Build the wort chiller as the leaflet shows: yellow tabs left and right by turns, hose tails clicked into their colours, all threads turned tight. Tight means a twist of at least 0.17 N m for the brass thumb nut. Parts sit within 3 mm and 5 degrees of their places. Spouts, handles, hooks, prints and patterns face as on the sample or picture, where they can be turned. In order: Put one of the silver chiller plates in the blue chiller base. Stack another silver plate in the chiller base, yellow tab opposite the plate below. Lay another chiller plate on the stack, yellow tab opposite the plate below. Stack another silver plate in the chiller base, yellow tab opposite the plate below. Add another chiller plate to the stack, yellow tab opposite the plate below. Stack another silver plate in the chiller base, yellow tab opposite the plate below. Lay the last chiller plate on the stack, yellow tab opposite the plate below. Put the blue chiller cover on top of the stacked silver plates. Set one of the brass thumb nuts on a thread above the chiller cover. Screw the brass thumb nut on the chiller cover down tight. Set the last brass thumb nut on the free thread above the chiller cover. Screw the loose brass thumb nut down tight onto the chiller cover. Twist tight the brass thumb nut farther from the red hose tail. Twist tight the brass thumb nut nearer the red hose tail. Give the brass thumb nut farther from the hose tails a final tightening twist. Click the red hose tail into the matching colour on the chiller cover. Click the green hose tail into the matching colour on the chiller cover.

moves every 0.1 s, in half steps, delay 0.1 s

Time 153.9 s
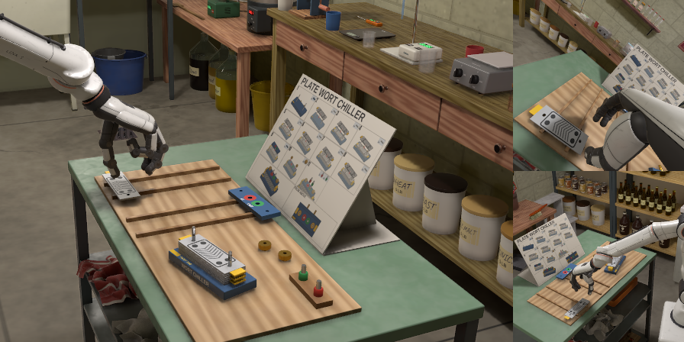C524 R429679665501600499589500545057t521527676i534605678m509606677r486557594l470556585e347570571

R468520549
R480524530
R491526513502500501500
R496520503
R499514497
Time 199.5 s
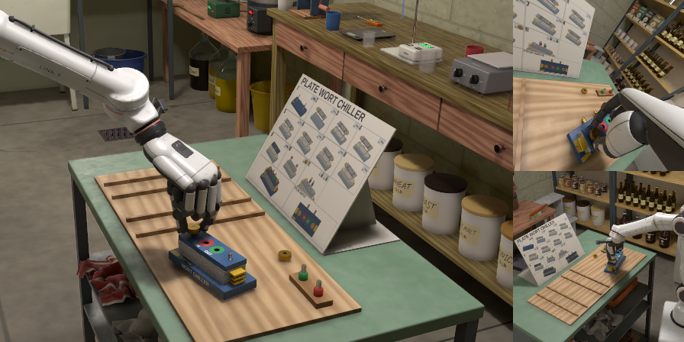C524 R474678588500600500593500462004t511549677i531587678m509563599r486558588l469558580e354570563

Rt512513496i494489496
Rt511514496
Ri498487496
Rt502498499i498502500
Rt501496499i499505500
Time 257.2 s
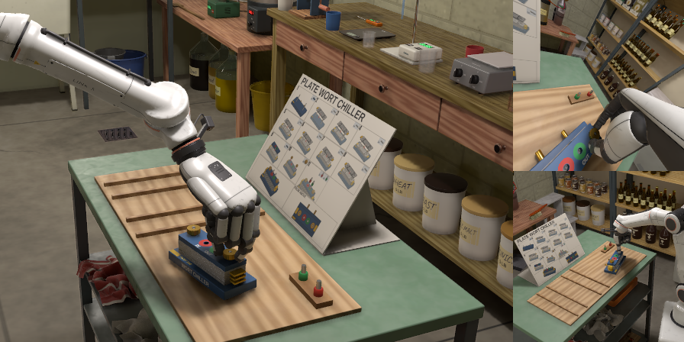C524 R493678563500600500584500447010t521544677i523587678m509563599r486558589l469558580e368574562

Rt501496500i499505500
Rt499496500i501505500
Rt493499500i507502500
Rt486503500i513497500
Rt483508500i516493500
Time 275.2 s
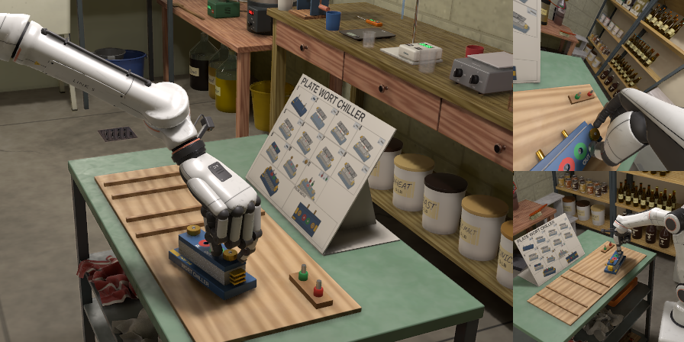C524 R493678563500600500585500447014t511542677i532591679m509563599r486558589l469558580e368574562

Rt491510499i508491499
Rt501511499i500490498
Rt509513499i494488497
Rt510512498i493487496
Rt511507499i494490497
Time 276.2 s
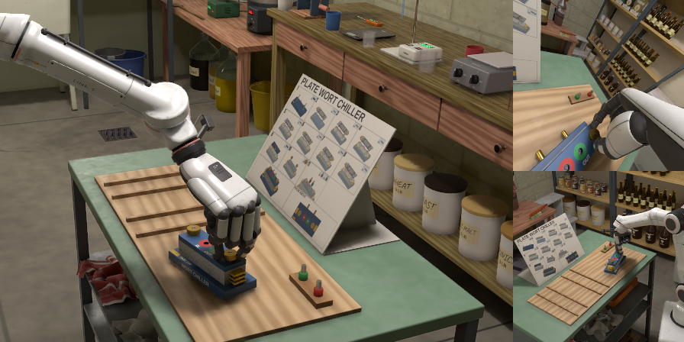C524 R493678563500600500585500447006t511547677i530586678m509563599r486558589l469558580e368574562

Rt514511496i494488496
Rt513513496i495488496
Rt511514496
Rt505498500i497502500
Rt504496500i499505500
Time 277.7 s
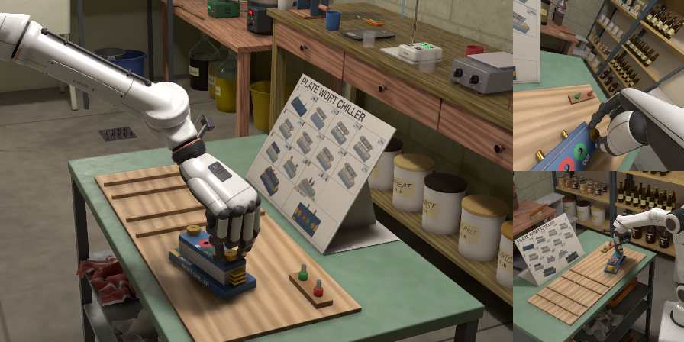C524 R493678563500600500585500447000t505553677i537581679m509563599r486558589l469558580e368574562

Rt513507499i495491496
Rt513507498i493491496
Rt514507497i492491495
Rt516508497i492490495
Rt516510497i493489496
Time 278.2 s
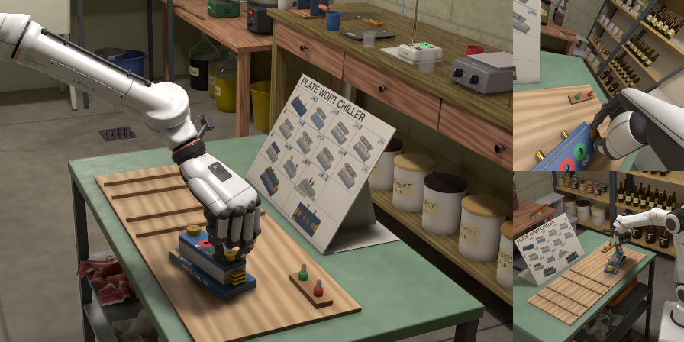C524 R493678563500600500585500447005t510548676i530586678m509563599r486558589l469558580e368574562

Rt515511497i495488496
Rt514513496i497488496
Rt508498500i497501500
Rt506495500i498505500
Rt505495500i500505500
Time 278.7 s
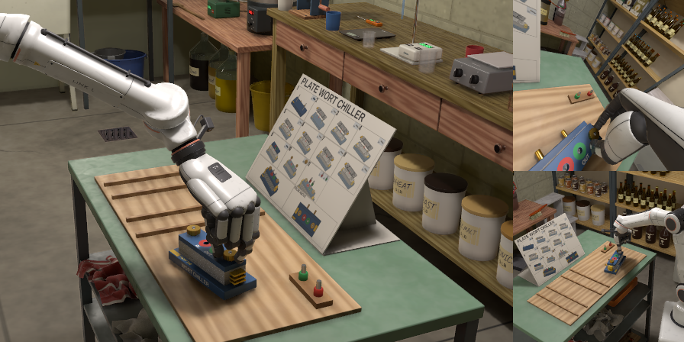C524 R493678563500600500585500447012t519543677i522589678m509563599r486558589l469558580e368574562

R499498502t498497500i504503500
Rt489501500i511499500
Rt483506500i515494500
Rt485509500i515492500
Rt493510500i507490499
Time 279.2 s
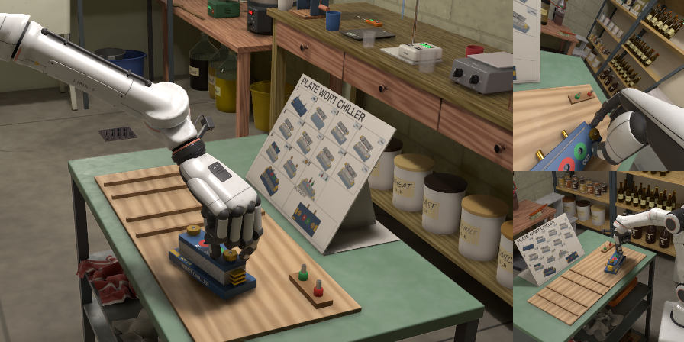C524 R493678563500600500584500446010t504545677i539590679m509563599r486558589l469558580e368574562

Rt503511499i497486497
Rt510513499i492482496
Rt512508500i491483496
Ri492484495
Rt512508499i491484494
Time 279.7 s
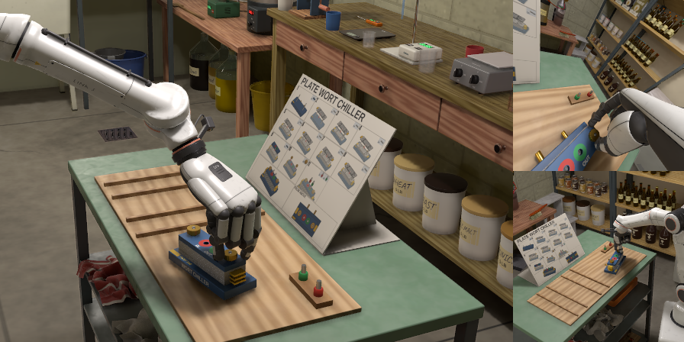C524 R493678563501600500584499446003t506551677i538588680m509563599r486558589l469558580e368574562

Rt513508498i492485494
Rt514508497i492485494
Rt515508497i492485494
Rt515508497i494487495
Rt515508497i495488495
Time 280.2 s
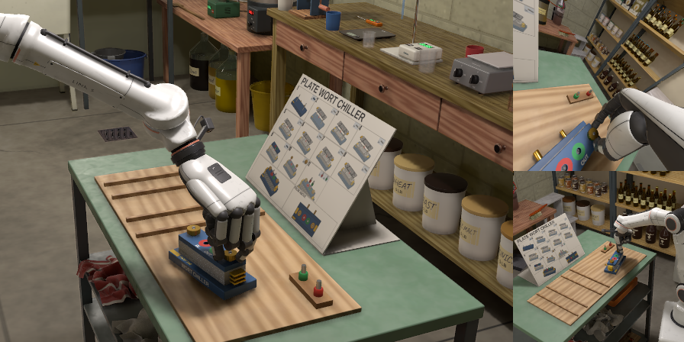C524 R493679562500600500584500446003t510550675i527586678m509563599r486558589l469558580e368574562

Rt516509498i496488496
Rt511495501i496501500
Rt510493501i498504500
Rt509492501i499505500
Rt502496500i502504499
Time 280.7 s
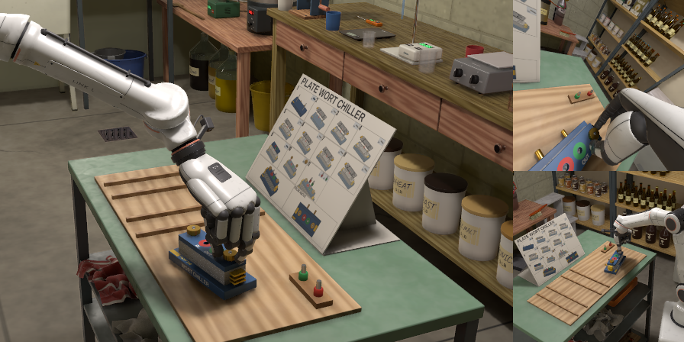C524 R493678563500600500585500447015t521541676i522591678m509563599r486558589l469558580e368574562

Rt492500500i508501500
Rt485505500i514496500
Rt483509500i515492500
Rt489509500i510491500
Rt499510500i502490499
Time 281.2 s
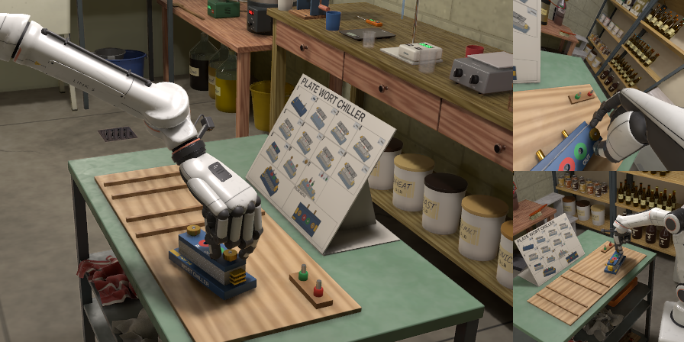C524 R493678563500600500585500447003t502549677i540583678m509563599r486558589l469558580e368574562

Rt508512499i495488497
Rt511513498i493487496
Rt512507499i494490497
Ri495491497
Rt513507499i494491496
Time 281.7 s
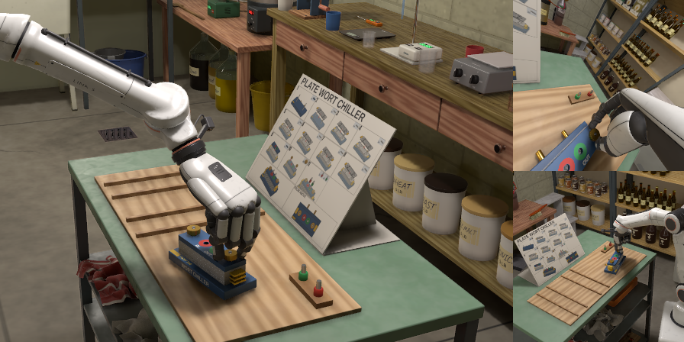C524 R493678563500600500585500447000t505552676i537582678m509563599r486558589l469558580e368574562

Rt514507498i493491496
Rt515507498i492491496
Rt516508497i492490496
Rt516510497i493489496
Rt516511497i495489496
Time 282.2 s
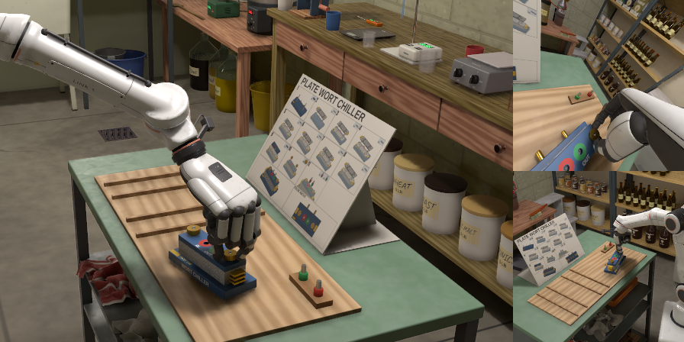C524 R493678563501600500585499447006t509548676i527585678m509563599r486558589l469558580e368574562

Rt516512497
Rt513509498i499491497
Rt510500500i499499499
Rt509493501i499506500
Rt509492501i499506500
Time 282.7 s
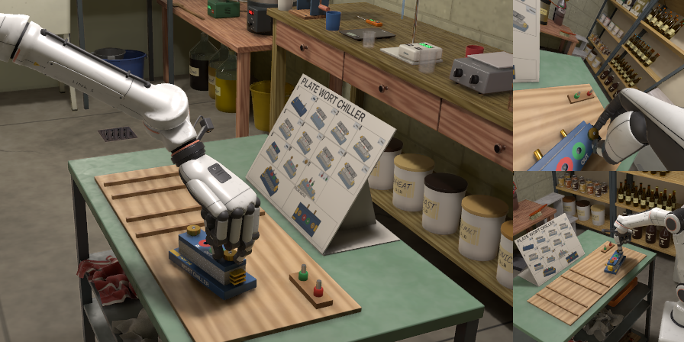C524 R493679562500600500585500447010t515545676i522588678m509563599r486558589l469558580e368574562

hold
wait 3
Rm500499502r500500501
Rm499500503r499500503l501498504
Rm499500503
R498494499m499500503r499500503l501498504
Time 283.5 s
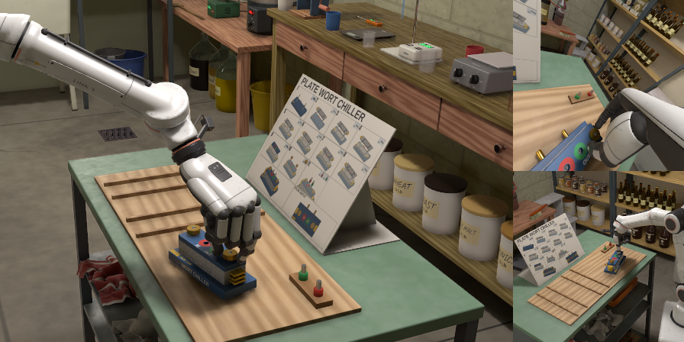C524 R493678563500600500584500447017t521540676i522592678m509563602r486558591l470556582e368574562

R498476499r500499502
R497462501m500499502l500500501
R497462501m500499502
R498476499
R500490500m500500501
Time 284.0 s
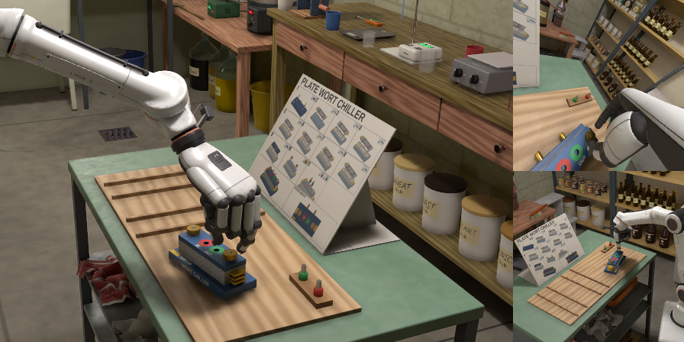C524 R493672563500600500585500447016t521540676i522593678m509562605r486557593l470555585e366573562

hold
hold
R498498499
Ri500501500
Rt500492502i500511502m500501505
Rt500479503i501523503m498507534
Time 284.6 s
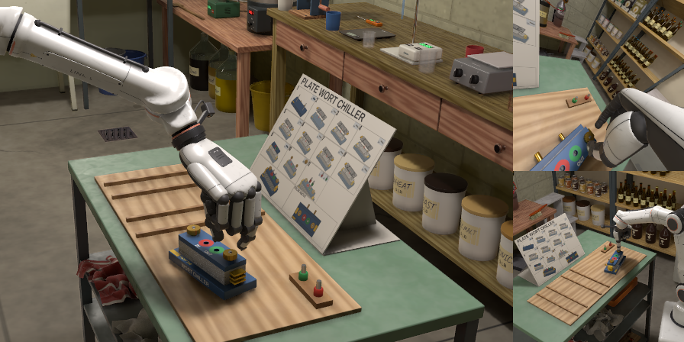C524 R493671563500600500584500446024t521535678i522600679m509562609r486557593l470555585e366573562

Rt500460502i506537502m497541563
Rt501458498i507539498m499572561
Ri505524497m502570534
Rt500483496i506514497m502542508
Ri505508498m502520500
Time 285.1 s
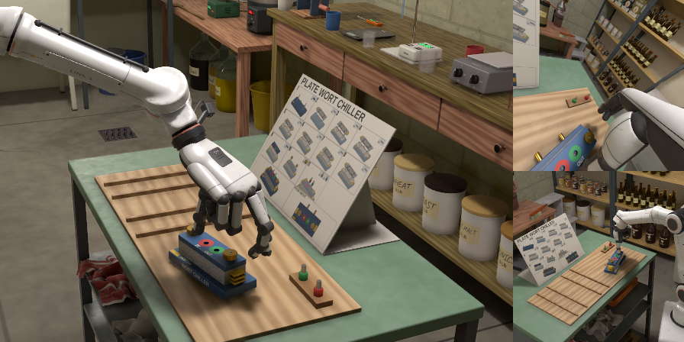C524 R493671563500600500584500447130t522489676i530643678m509638678r486557593l470555585e366573562

Ri503505499m500511500
R495498504500498500500t500507501i501495500m500494500
R484494519500488500500t500514501i500488501m500488500
R467492537500478500500t500515501i500488500m500488500
R453494557500468500500t500512500i500489500m500490500
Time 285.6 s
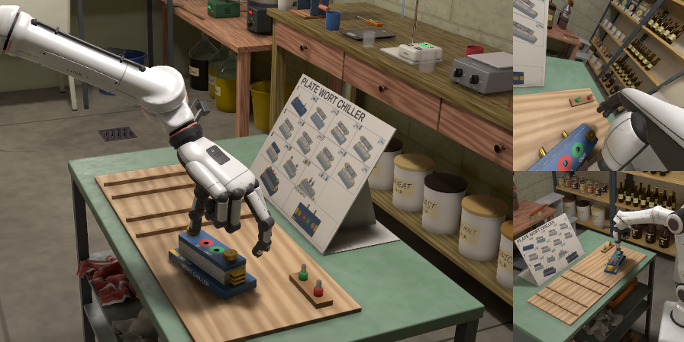C524 R490670567500600500589500454116t522498677i533636678m509635678r486557593l470555585e362572562

R445496566502462501500t500512500i500489500m500488500
R447498563502464501500t500512500i500488500m500488500
R454498555502468501500t500512500i500489500m500488500
R463498546502474501500t500511500i500489500m500488500
R470498536502480501500t500510500i500488500m500488500
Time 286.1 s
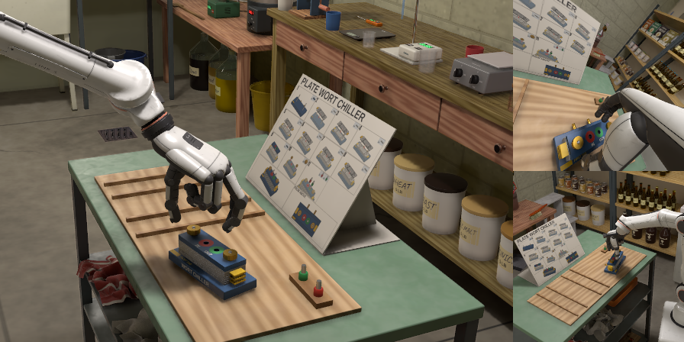C524 R476670584501600499599499486076t522518677i533616678m509615678r486557593l470555585e350569560

R478500525504486502500t500510500i500488500m500488500
R488498514504492502500t500509500i500488500m500488500
R495500504502496501500t500509500i500488500m500488500
Rt500509500i500488500m500488500
Rt500510500i500494500m500495500
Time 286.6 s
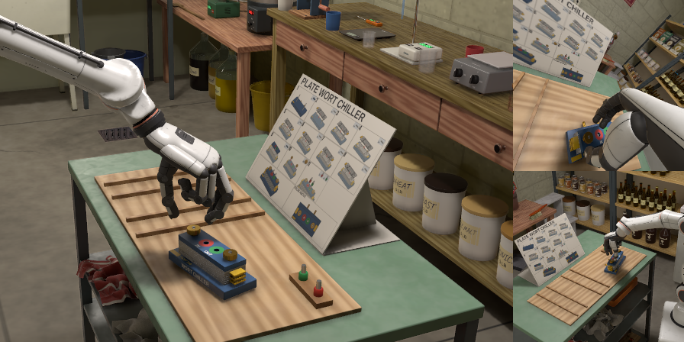C524 R474670587500600500600500492043t522532677i533596678m509595678r486557593l470555585e348569560

R498498499t500509500i500495500m500496500
Rt500502499i500497499m500497499l501500499
Rt500501500i500498500m500498500l501500500
Rt500501500i500499500
Rt500508499i500497500m500498500r500500498l500500498
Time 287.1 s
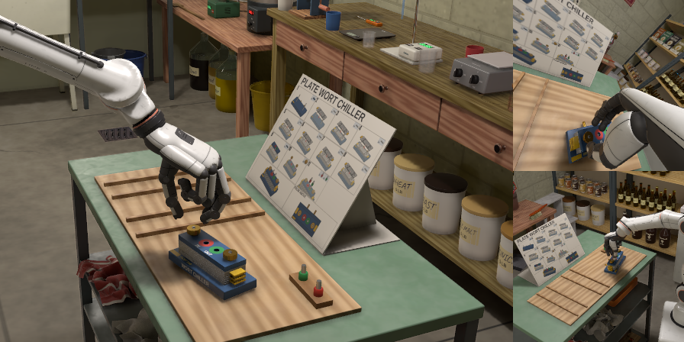C524 R474670587500600500600500492034t522537677i533593678m509593678r486557593l470555585e348569560

Rt500502500i501500500m500501500r500500501l500501500
Ri500501500m500501500r500500501l500500501
R500502500l500500501
R499514502
R499526502
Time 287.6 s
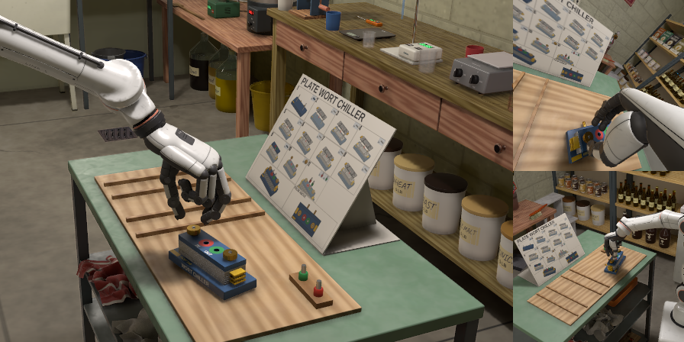C524 R474671587500600500600500492032t522540677i533593678m509593678r486557594l469556585e348569560

R500528500
R500522500
R498516499
R498512499
R498506499
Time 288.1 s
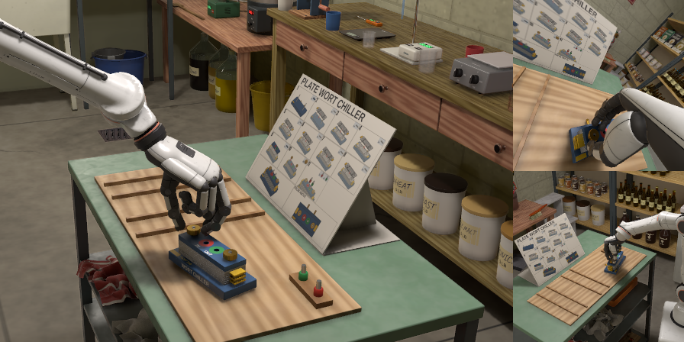C524 R474677588500600500600500492032t522540677i533593678m509593678r486557594l469556585e351570561

hold
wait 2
Rt500504500i500497500m500497500
Rt500505500i500495500m500495500
Rt500505500
Rt500501500i500495500m500495500
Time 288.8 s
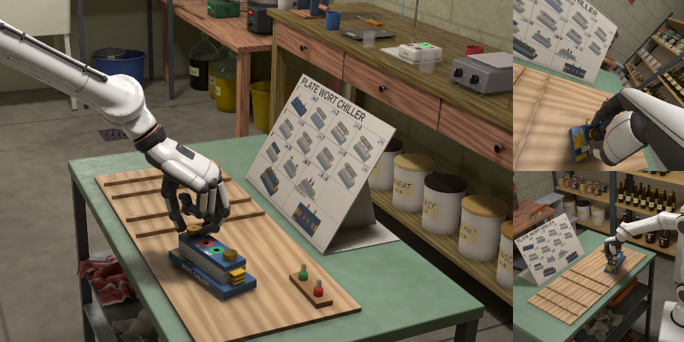C524 R474678588500600500600500492026t522543677i533590678m509590678r486557594l469556585e351570561

Rt500499500i500495500m500495500
Ri500495500m500495500
Rt500502500i500499500m500500499
Rt501518495i499493497m500494497r500500497l501500498
Rt503531490i498487495m499488494r500500496l501501496
Rt504538485i497482493m499483492r500500496
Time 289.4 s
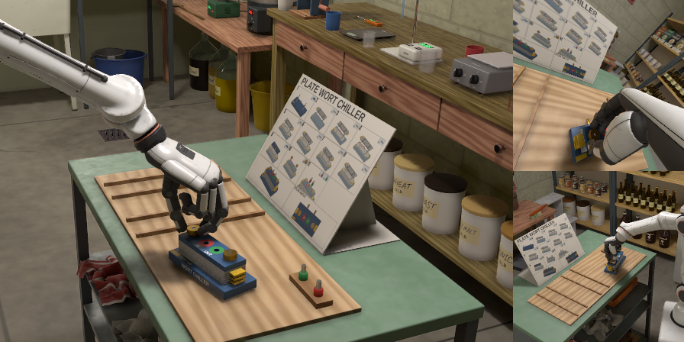C524 R474678588500600500600500492019t521545676i534586678m509585677r486557592l470556584e351570561

Rr500500496l501501496
Rt505536486i496481493r500500496l501501497
Rr500501496l501501497
Rr500501496l500501497
Rr500501496l500501497
